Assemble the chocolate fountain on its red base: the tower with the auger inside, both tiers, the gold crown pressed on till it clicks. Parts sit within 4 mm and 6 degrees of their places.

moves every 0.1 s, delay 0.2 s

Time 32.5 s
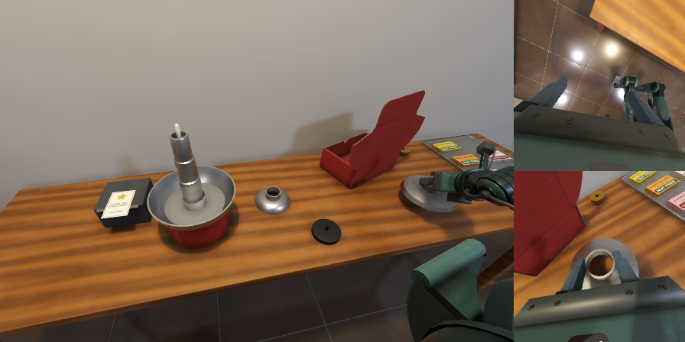C539 R626610367513564575598500482050e625564251 L362565249500600501592500540110e373542181 E476539

R490484494500495500500
R483472491500492500500
R477464488500490500500e502491486
R472460486500488500500e501493486
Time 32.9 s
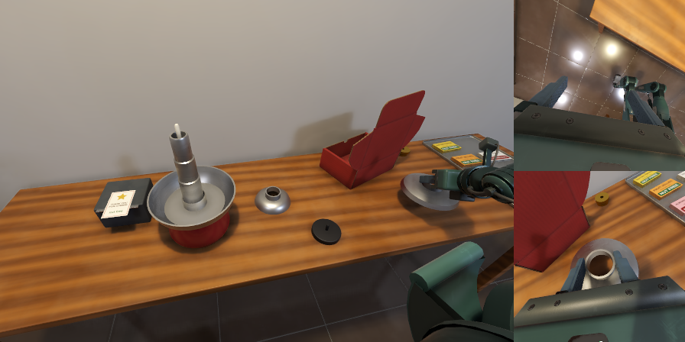C539 R621601364507564576600500491050e626562248 L362565249500600500591500540110e373542181 E476539

R470459486500487500500e501493488
R467460487500487500500e501493493
R464461489500487500500e501495498
R462462490500488500500e501496504
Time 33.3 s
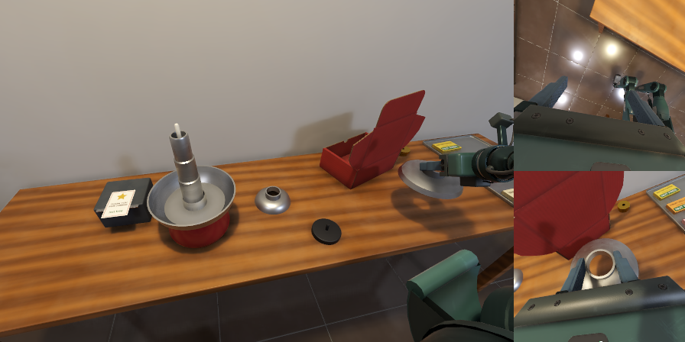C539 R609586358494564576600500507050e627558243 L362565249500600500591500540110e373542181 E476539

R460464490500488500500e502496506
R459466491500487500500e502496511
R458467492500487500500e502496516
R456468493500488500500e502495522
